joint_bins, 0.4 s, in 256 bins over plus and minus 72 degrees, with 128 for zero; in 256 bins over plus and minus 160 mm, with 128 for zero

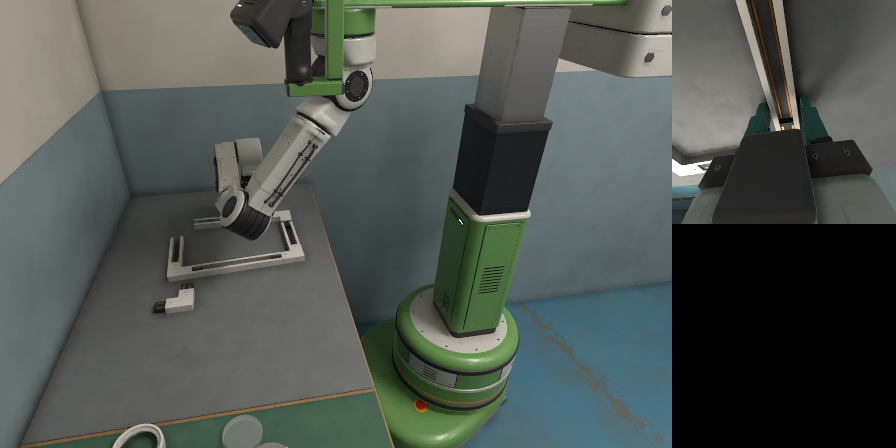R joints -25 42 99 111 -42 -100 -87, 551 -261 15, 0 0 -100, 3 -100 0, 45. Torso joints 472. Base. Camera 517 957 718, -16 -84 -52, -98 18 0

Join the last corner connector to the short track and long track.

129 129 125 132 126 124 127 151 128 128 128 128
